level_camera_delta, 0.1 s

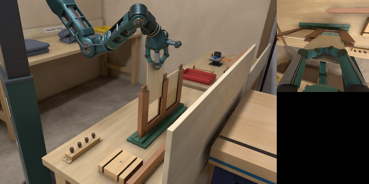R 89 311 918, 10 97 22, -88 19 -43, 0, tips 0 -6 149, 6 3 149, -11 7 153. Base. Camera 1422, 1 43 90, 100 -3 0

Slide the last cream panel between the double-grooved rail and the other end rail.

R499536500500500500530t500521484i473485475m537479468 B500500500
